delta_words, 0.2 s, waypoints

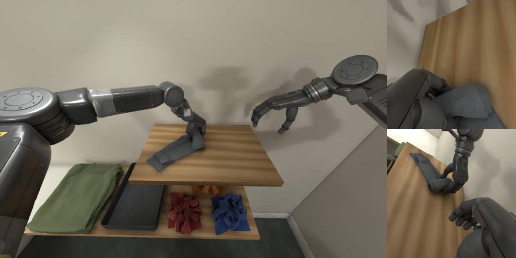R 259 254 369, -13 99 5, -93 -14 34, 70, tips 14 4 124, 21 89 125, 4 89 126, -13 89 122, -27 89 109. L 5 355 426, -10 99 -5, -88 -12 -46, 15, tips 16 -32 124, 21 -62 125, 4 -61 124, -13 -58 122, -28 -60 109. Base. Head 0 35. Camera 707, 0 58 81, 100 0 0

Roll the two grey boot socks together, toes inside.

R open 1t500500500i500500500m500500500r500500500l499502499 L right 2 away 1 tipnear 1 tipleft 1 close 1t500500500i500501500m500501500r500500500l500501500 B500500500
